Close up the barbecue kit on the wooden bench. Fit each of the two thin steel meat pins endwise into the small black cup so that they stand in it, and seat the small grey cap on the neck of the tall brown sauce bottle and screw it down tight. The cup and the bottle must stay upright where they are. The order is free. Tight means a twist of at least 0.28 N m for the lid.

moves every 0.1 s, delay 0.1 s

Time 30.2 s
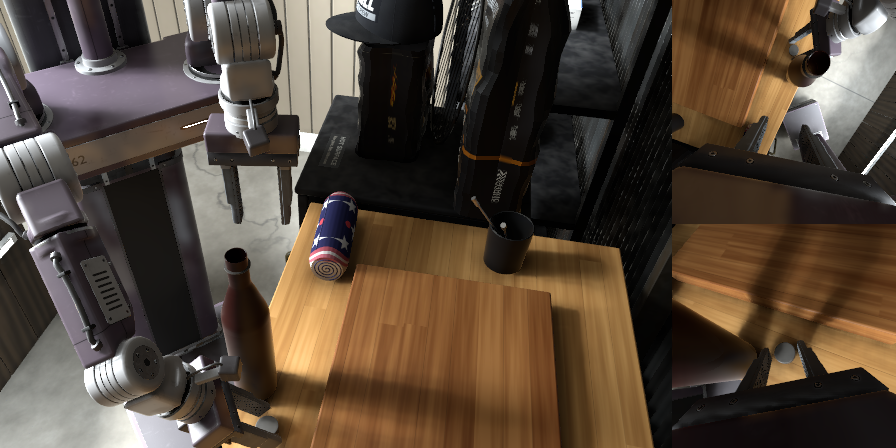C543 R479701356552583521537500407033e413609385 L477638399500600500400500502055e462543455

hold
hold
hold
hold
R499487502
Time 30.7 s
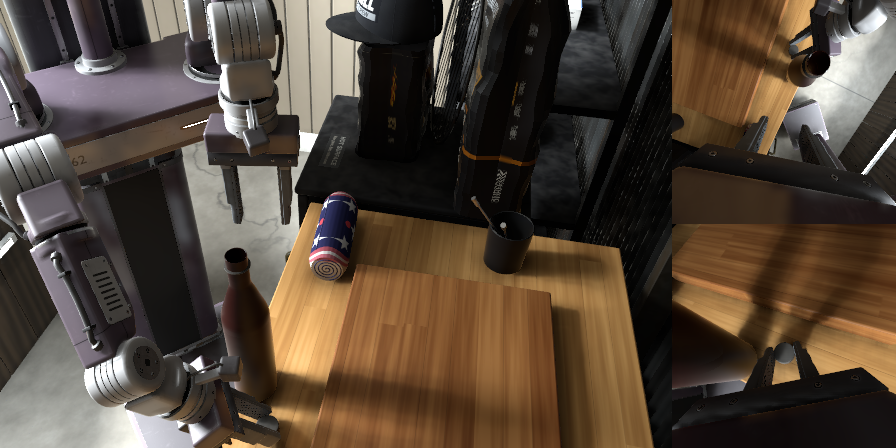C543 R479701355552583521538500407032e413609385 L477638399500600500400500502055e462543455

R498474502
R497461502500498500500
R495453503500497500500
R493449504500496500500
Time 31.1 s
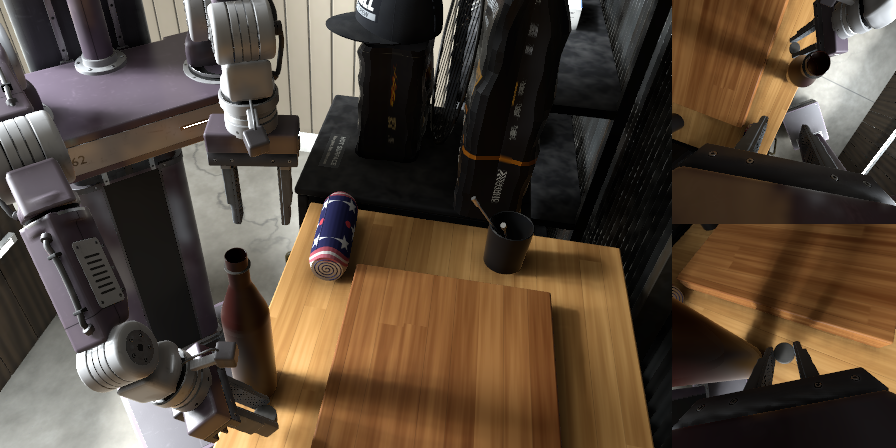C543 R479691355552583521538500407032e413599385 L477638399500600500400500502055e462543455

R492449504500494500500
R491449504501494500500
R491449504501494501500
R491449504500494501500
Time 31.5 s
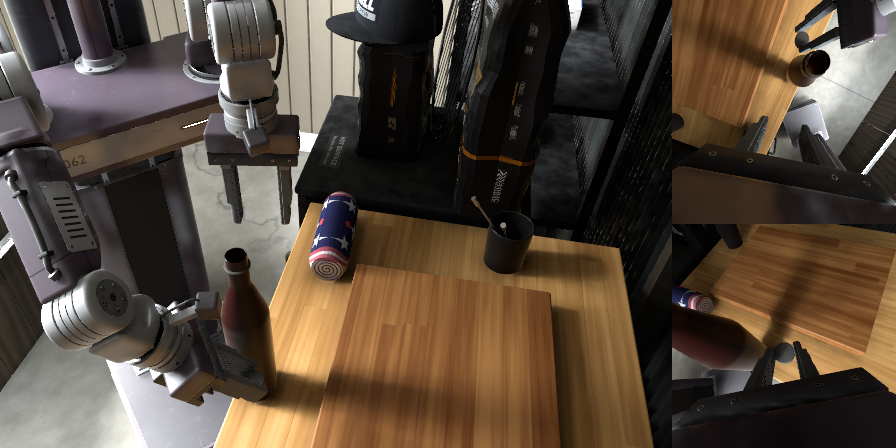C543 R476670356551583524544499410032e410582386 L477638399500600500400500502055e462543455

R491449504500493500500
R491449505501494500500
R491449505501494500500
R491449505501494500500
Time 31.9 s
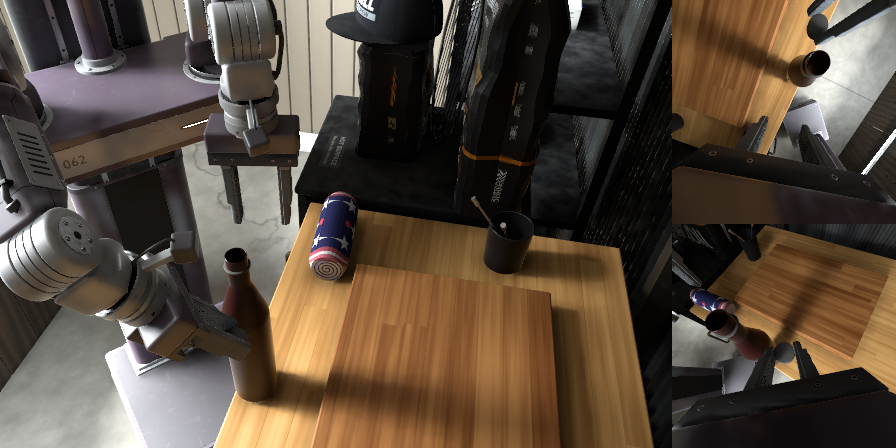C543 R472648358548583528551499414032e407571389 L477638399500600500400500502055e462543455

R492450506500494500500
R496456516500494500500
R500465526501495500500
R504480529501497500500
